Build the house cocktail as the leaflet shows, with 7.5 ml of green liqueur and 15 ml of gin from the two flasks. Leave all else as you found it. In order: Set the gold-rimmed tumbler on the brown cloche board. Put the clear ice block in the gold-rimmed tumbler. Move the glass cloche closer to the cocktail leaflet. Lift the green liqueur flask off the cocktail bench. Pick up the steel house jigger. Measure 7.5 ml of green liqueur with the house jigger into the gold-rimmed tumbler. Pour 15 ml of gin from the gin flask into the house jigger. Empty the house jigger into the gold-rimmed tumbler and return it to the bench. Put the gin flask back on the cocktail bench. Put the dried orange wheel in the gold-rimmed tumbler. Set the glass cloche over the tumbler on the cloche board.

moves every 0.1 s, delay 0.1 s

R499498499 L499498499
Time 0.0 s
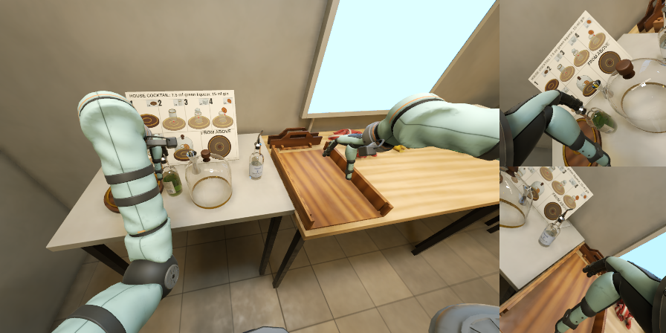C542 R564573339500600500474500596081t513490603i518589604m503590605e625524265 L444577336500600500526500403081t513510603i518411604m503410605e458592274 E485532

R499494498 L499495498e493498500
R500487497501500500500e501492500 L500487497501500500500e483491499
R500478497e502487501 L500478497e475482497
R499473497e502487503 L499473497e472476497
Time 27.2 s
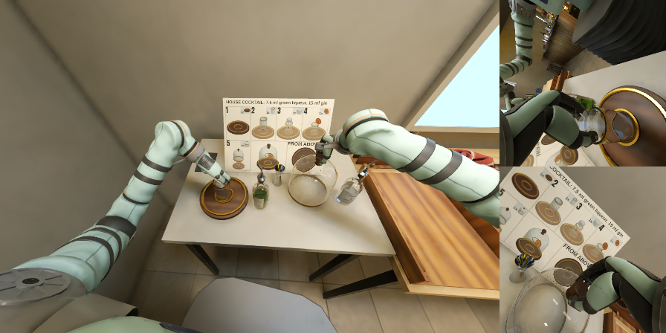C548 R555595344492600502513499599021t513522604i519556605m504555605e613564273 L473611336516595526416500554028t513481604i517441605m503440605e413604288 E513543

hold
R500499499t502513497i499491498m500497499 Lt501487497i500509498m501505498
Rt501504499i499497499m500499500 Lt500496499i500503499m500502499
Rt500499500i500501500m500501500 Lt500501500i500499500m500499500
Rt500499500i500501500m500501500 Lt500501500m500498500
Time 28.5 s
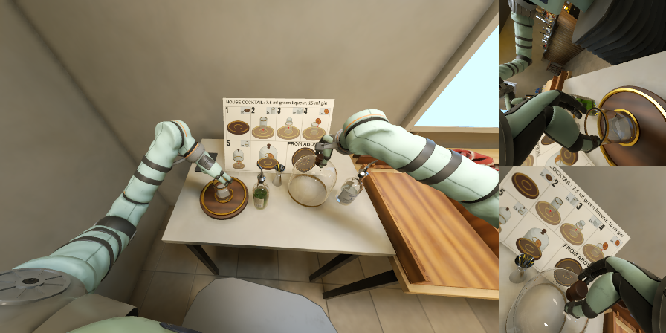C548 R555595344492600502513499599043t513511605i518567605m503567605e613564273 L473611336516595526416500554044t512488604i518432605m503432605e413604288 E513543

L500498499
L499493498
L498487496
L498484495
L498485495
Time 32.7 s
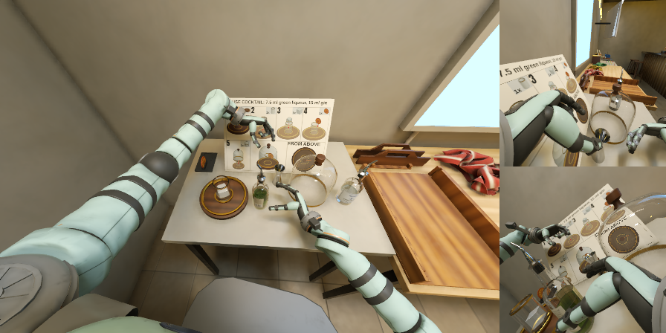C548 R520619324406513533533500594081t513491604i518588605m503588605e593619227 L514596365541566437415502448031t512491605i513432605m505463563e444577316 E513543

L511541495499498500500t501492499i501510499m500500498
L507533494t500499500i500501500m500500499
L503522495i499497500
L501512496m500500501
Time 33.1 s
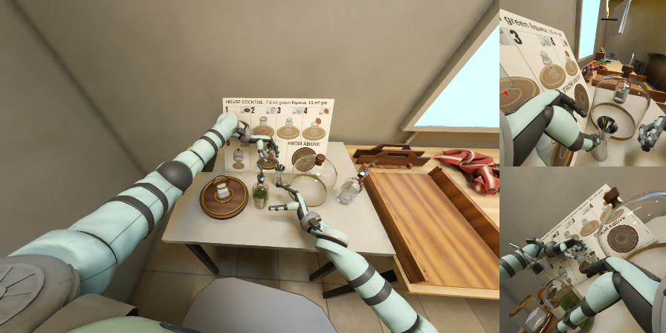C548 R520619325407512533534500594081t513490604i518588605m503588605e593619227 L520615363543564436417501445022t513486604i514439605m505463561e451582313 E513543

L500504497
hold
hold
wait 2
R496499501
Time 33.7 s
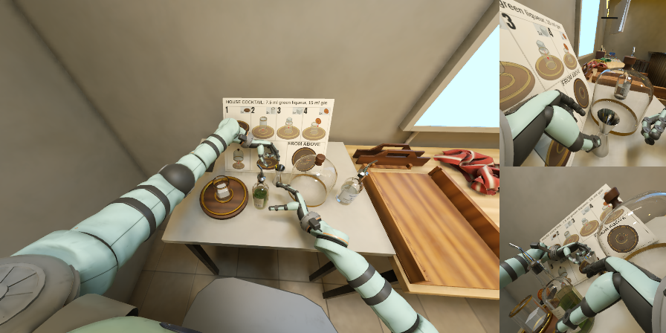C548 R520619325407512533534500594081t513490604i518588605m503588605e593619227 L520618363543564437417501445027t513488605i512434605m505463562e452583313 E513543

R491500503
R485501505
R479501506
R476501507
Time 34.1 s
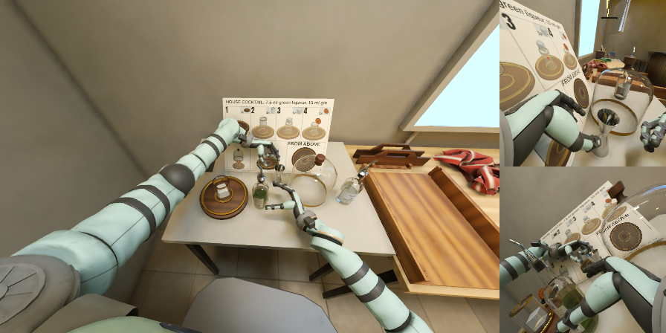C548 R516620326407512533534500594081t513490604i518588605m503589605e589621229 L520618363543565437417501445027t513488605i512434605m505463562e452583313 E513543

R476501508
R477502508500500499500
R479502507 L500499498
R485500504
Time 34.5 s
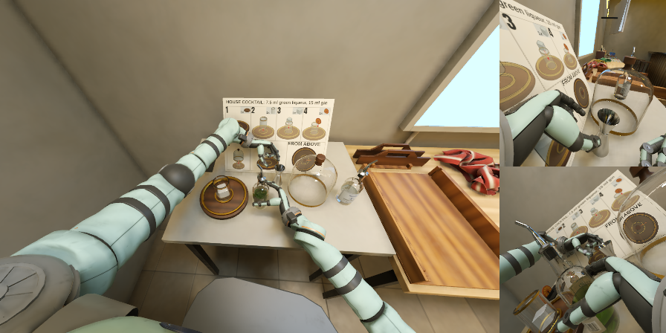C548 R506621330407513533534500594081t513490604i518588605m503589605e579623232 L520618363543564437417501445027t513488605i512434605m505463562e452583313 E513543

R491499502
R496499501
hold
hold
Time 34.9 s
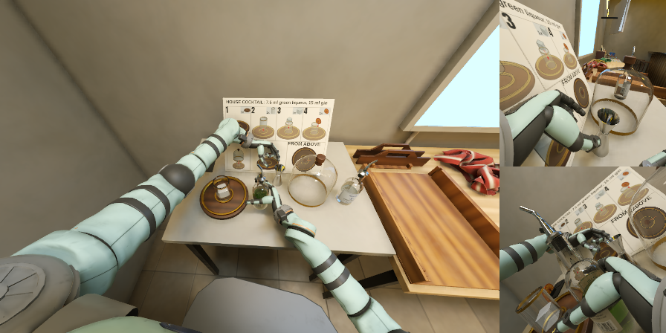C548 R501622332407513533534500594081t512490603i518588605m503589605e574624234 L520619363543564437417501445027t513488605i512434605m505463562e452583313 E513543

Rt500503501m500497500
Rm500495500
Rm500495500
Rt500499500m500495500
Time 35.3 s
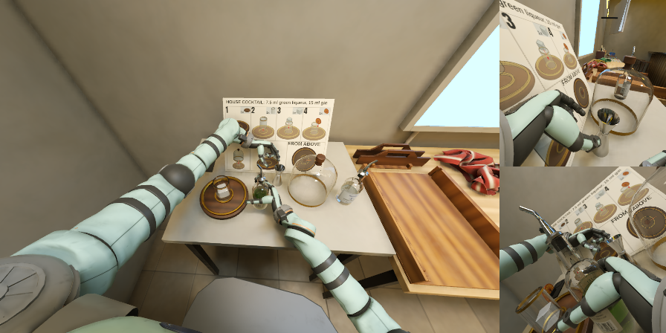C548 R501622332407513533534500594081t513492604i518588605m503586605e574624234 L520619363543564437417501445027t513488605i512434605m505463562e452583313 E513543

Rm500495500
Rm500495500
Rm500495500
Rm500495500
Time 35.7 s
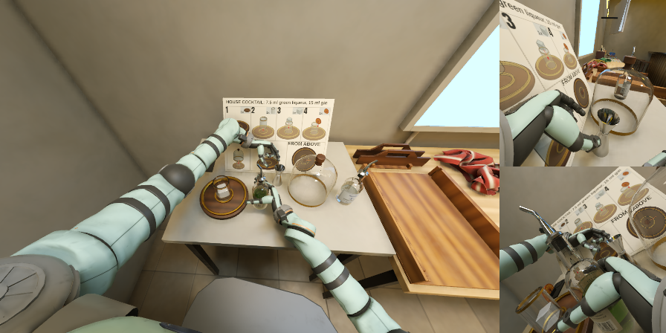C548 R501622332407513533534500594081t512491604i518588605m503580605e574624234 L520619363543564437417501445027t513488605i512434605m505463562e452583313 E513543

Rm500495500
Rm500495500
Rm500495500
Rm500495500
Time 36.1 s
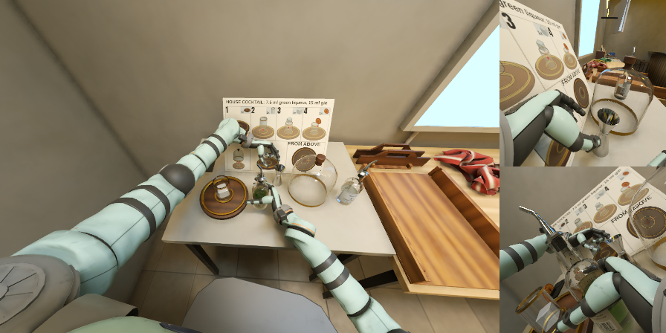C548 R501622332407513533534500594078t513491604i518588605m503573605e574624234 L520619363543564437417501445027t513488605i512434605m505463562e452583313 E513543

Rm500495500
Rm500495500
Rm500495500
Rm500495500
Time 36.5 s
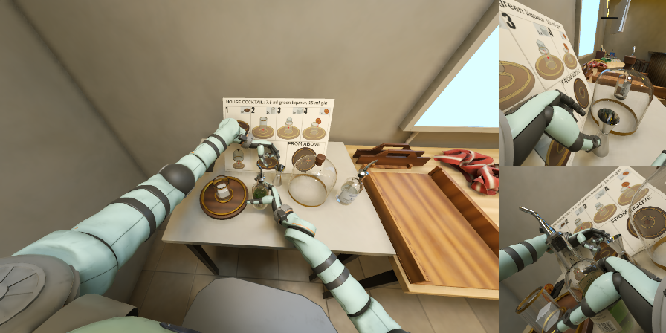C548 R501622332407513533534500594074t513491604i518588605m504567605e574624234 L520619363543564437417501445027t513488605i512434605m505463562e452583313 E513543

Rm500495500
Rm500495500
Rm500495500
Rm500495500
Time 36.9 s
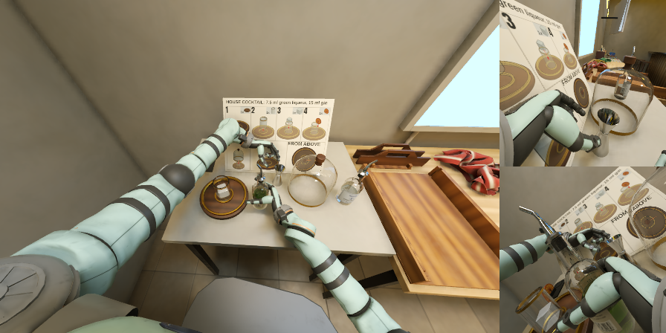C548 R501622332407513533534500594072t513491604i518588605m504562605e574624234 L520619363543564437417501445027t513488605i512434605m505463562e452583313 E513543

Rm500495500
Rm500495500
Rm500495500
Rm500495500
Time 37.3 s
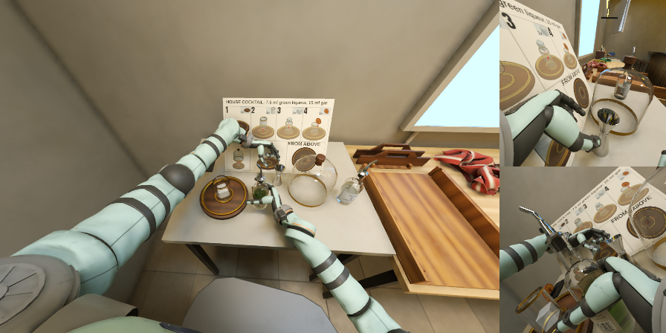C548 R501622332407513533534500594069t513491604i518588605m504555605e574624234 L520619363543564437417501445027t513488605i512434605m505463562e452583313 E513543

Rm500495500
Rt500510502i500495501m500498499
Rt501529503i499484503m500493496
Rt502545499i499473503m500489494
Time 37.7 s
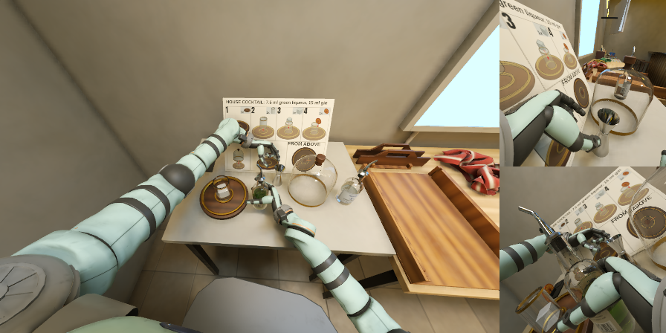C548 R501622332407513533534500594061t513495605i518585605m504552605e574624234 L520619363543564437417501445027t513488605i512434605m505463562e452583313 E513543

Rt502543495i499473501m501486493
Ri500479500m501483491
hold
Ri500484500
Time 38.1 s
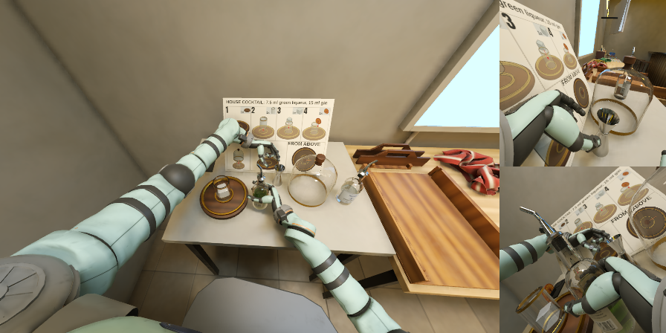C548 R501622332407513533534500594035t514513606i518571607m505551604e574624234 L520619363543564437417501445027t513488605i512434605m505463562e452583313 E513543

Ri499485500
hold
hold
L501500496
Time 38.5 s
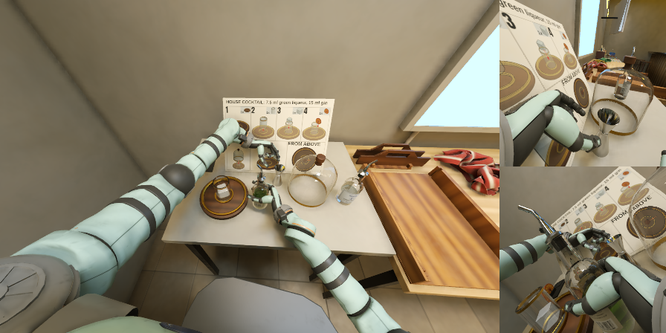C548 R501622332407513533534500594035t513514606i518571608m505551604e574624234 L520619363543564437417501445027t513488605i512434605m505463562e452583313 E513543

Rm499485493 L503503493t500499500
L506507488499500501500t500494500i501505500
L509511485t500497500i500502500
L509511485500499500500t500497500i500502500
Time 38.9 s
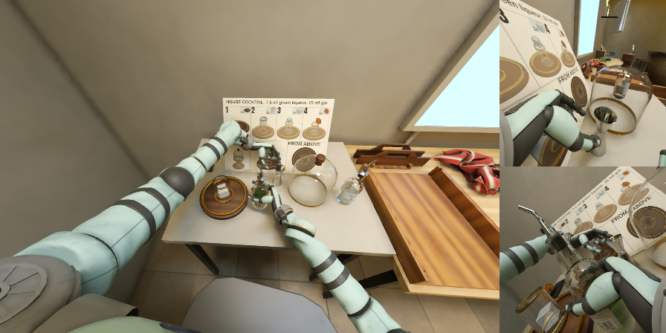C548 R501622332407513533534500594035t513514606i518571608m505551604e574624234 L522621360542564436417500445025t513487605i512435605m505463562e451586311 E513543

L507510486t500493499i500506499m500500499
L505506490t500499500i500501500m500500501
L503503494t500495499i500505499m500500499
Lt500501500i500500501m500500501
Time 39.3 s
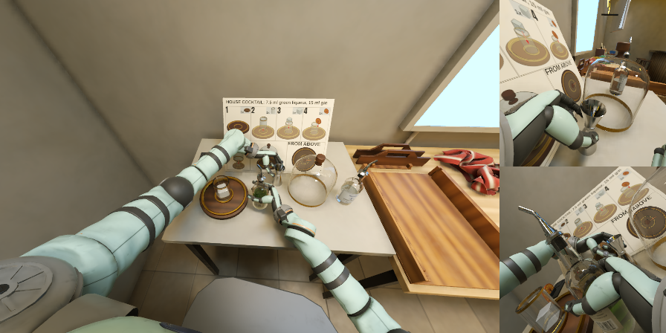C548 R501622332407513533534500594035t513514606i518571608m505551604e575624234 L525626355543564437417500444017t513481604i513439605m505464562e450591308 E513543

L500499498t500496500i500504500m500500499
Rm499486494 Lt500500501i500500501m500500501
Lt500496500i500505500
Lt500496500i500505500
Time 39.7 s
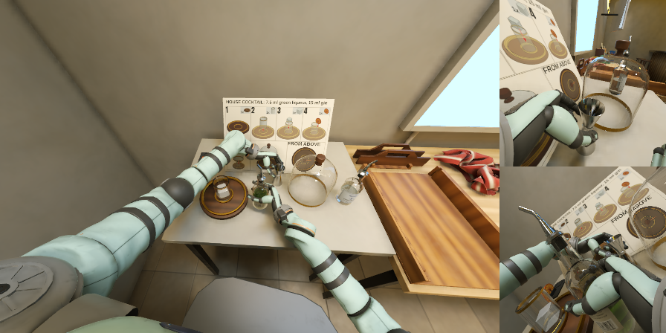C548 R501622332407513533534500594035t513514606i517571608m503551604e574624234 L525626355543564436417500444015t513480605i513441606m505464562e450592308 E513543

Lt500495500i500506500
Lt500496500i500506500
Lt500496500i501506500
Rt500529495m502488495 Lt500498499i501503499
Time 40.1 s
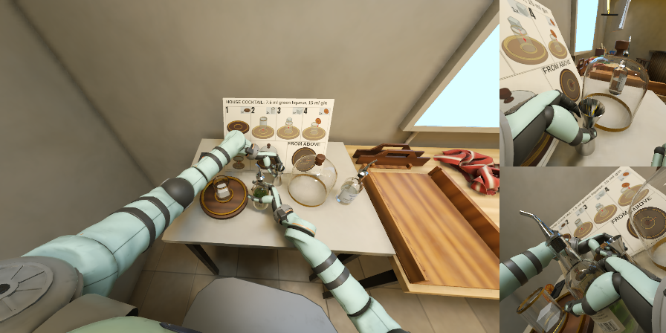C548 R501622332407513533534499594035t513513606i517571608m502550604e574624235 L525626355543564436417500444008t513476605i513446606m505464563e450592308 E513543

Lt500493498i501508497m500500498
Lt501488496i502512495m500500497
Lt501486496i502513496
Lt501486496m500500497
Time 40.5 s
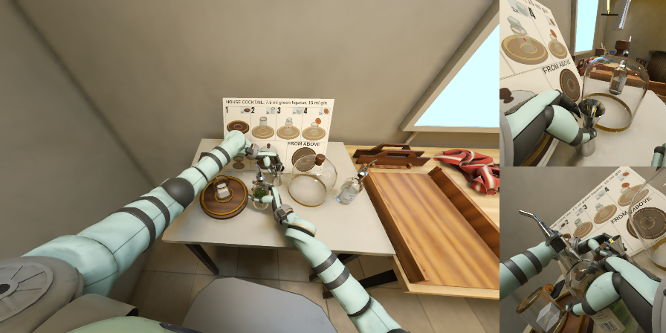C548 R501622332407513533534500594035t513513606i517571608m502550604e574624235 L525626355543564436417500444007t513475604i513449605m505463561e450592308 E513543

Lm500500497
hold
Li501513495m500500497
hold
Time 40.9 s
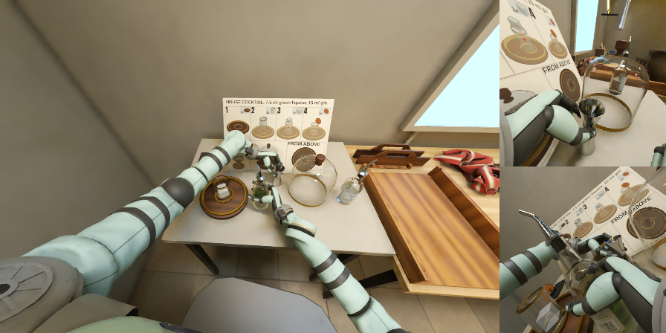C548 R501622332407513533534500594035t513513606i517571608m502550604e574624235 L525626355543564436417500444006t513474604i514448606m505463558e450592308 E513543

hold
Lm500500498
Rt499529495m502488496
L499499499
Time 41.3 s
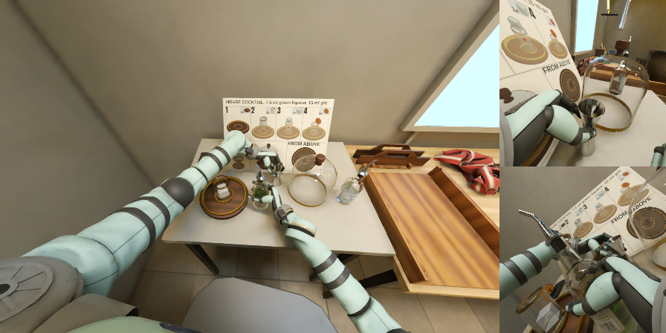C548 R501622332407513533534500594035t513513606i517571608m502550604e574624235 L525626355543564436417500444006t513475604i513448605m505463556e450592308 E513543

Li502512496m500499498
hold
hold
L500496499
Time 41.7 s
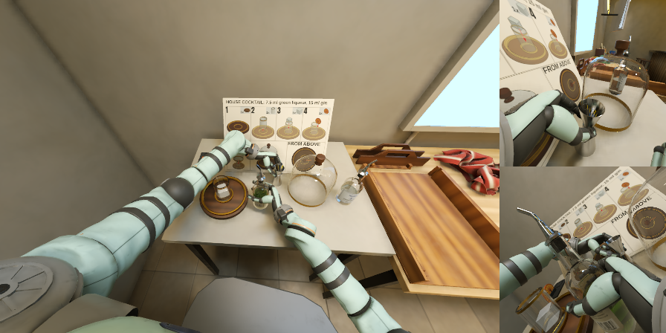C548 R501622332407513533534500594035t511513605i518571608m504551605e574624235 L525626355543564436417500444007t513475604i513448605m506462553e450592308 E513543

L498492498
L492484497500499500500
L484476496500498500500
Rt502529495 L473469494500496500500
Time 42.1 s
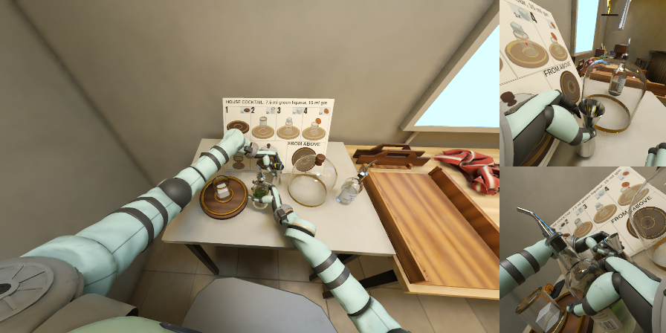C548 R501622332407513533533500594035t511513605i518571608m504551605e574624234 L524623354543564437418499443007t513475604i513448605m506462553e447592308 E513543

L464466492500495499500
L459466489500494499500
L458467486499494500500
R500497499 L459469483499494500500
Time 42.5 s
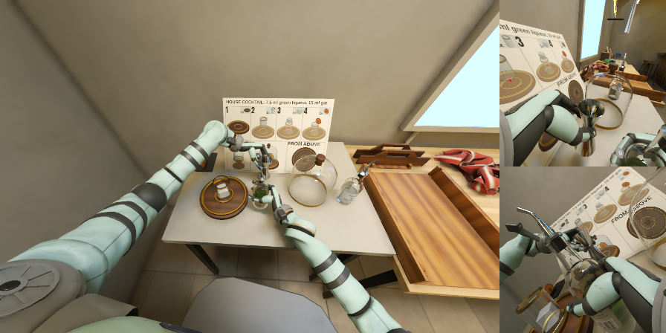C548 R501622332407513533533500594035t511514605i518571608m504551605e575624234 L510610351548565441422500437007t513475604i513448605m506462553e428594304 E513543

R500493499 L460470479499494500500
R499482500501499500500 L461471475499494499500
R499472501501498497500 L462472471500494499500
R498466504503495491500t504529495m500488495e519486528 L463473468500494500500
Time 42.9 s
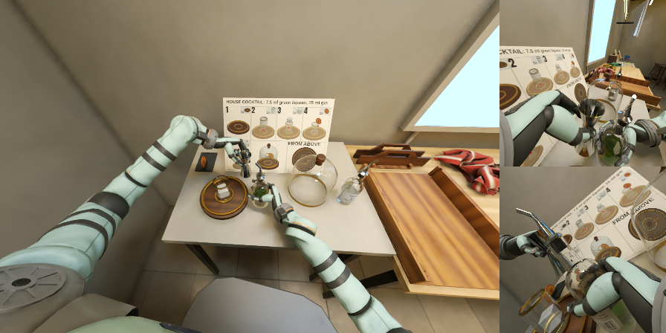C548 R501617332406514532532499595035t510514605i518571608m504551605e576623237 L490596341555565447430500428007t513475604i513448605m506462553e402591293 E513543

R497465506505493486500e526479539 L463476467499494500500
R498472505506494483500e522479536 L463483467499494500500
R499479503507496480500e516481529 L465491467499494500500
R498483500508497479500t504529495m501489496e512482525 L473505473500495500500
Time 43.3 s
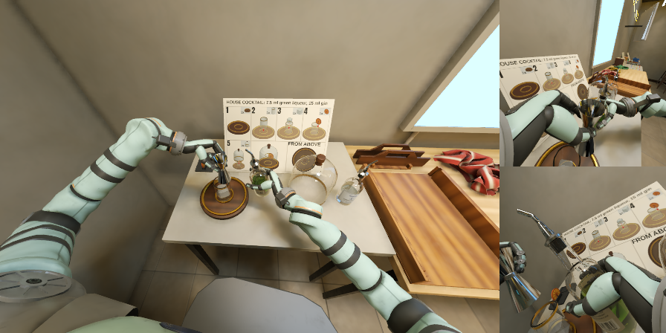C548 R500606334408529526524488596035t511514605i517571608m503551605e584617249 L476588329559565452437500422007t513475604i513448605m506462553e389587282 E513543

R498485499508498479500e509483523 L482517481500497500500
R500487499508498479500e507484522 L491518491
R500488500508498479500e505484521 L497513497
R499489500508498479500e503483521 L500506499
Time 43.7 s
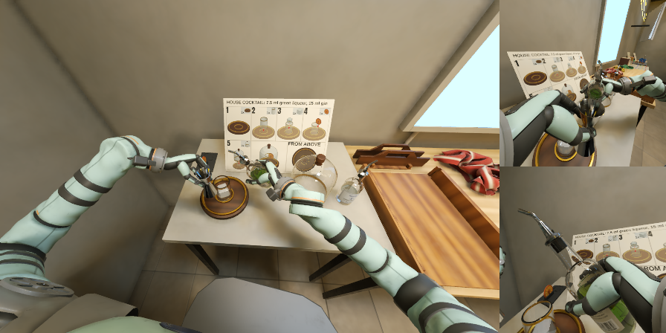C548 R499601335420553529514470594035t512513605i517571608m503551605e588610259 L468593321562565455442500419007t513475604i513448605m506462553e382589268 E513543

R499488499508499479500e502483521
R498488497508499480500e500483520
R498489497507499480500e498484518
R498492498506499482500e497486515
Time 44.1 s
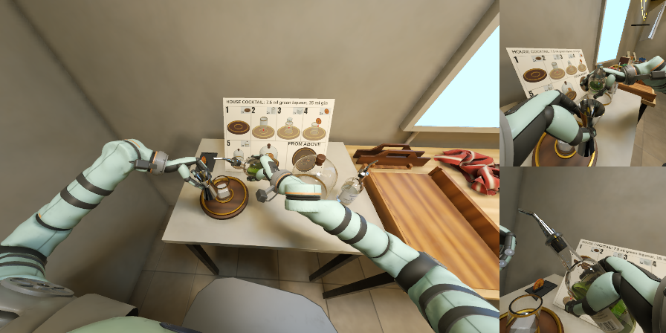C548 R499598335439571535500456590035t512513605i517571608m503551605e588603267 L467595320562565455441500419007t513475604i513448605m506462553e382590267 E513543

R499494498505499486500e498490512
R500495499504499491500e499493508 L501499499
R501496499502500494500e499496505
R501497498501500497500e499497503
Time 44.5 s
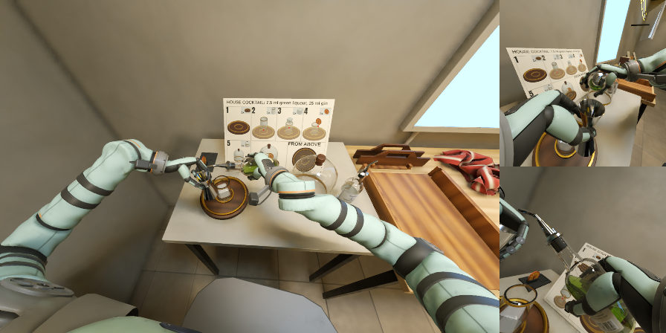C548 R499596335456580541489450586035t513513606i517571608m503551605e587598273 L467595321562565455441500419007t513475604i513448605m506462553e383590267 E513543

Re500499501
hold
hold
hold
